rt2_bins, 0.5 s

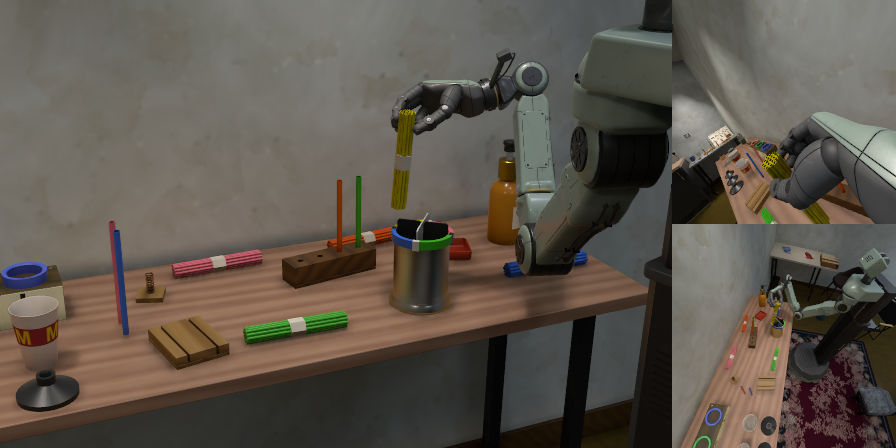R 578 -43 373, -12 90 -42, 98 19 11, 28, tips 19 33 148, 31 81 150, 8 79 149, -13 45 71. Camera -665 1116 814, 73 -58 -36, -62 -79 0

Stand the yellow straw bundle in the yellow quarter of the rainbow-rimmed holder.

0 128 109 126 136 148 109 226 128 128 128 128 128 128 128 128 128 128 128 128
